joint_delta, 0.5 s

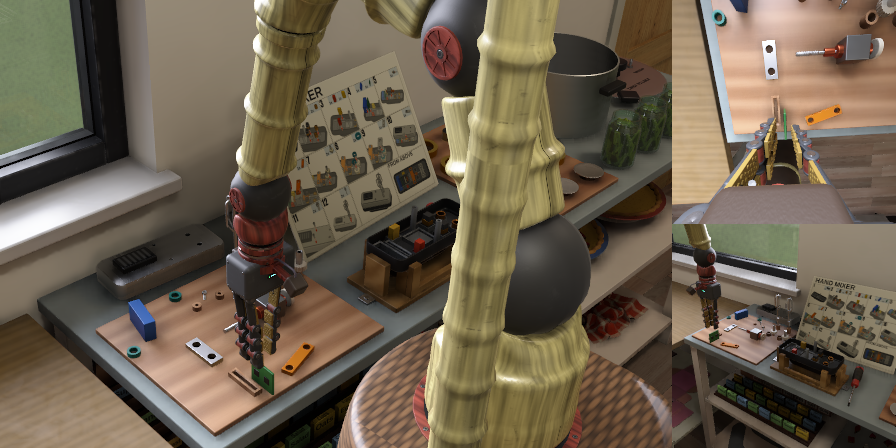R joints 10 23 43 100 -1 13 -4, 478 -79 93, 1 -1 -100, -9 -100 1, 23. Torso joints 377. Base. Camera -300 695 1038, 53 -64 -55, -75 -66 5

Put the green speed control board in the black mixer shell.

R502507503496510495493500 B500500500
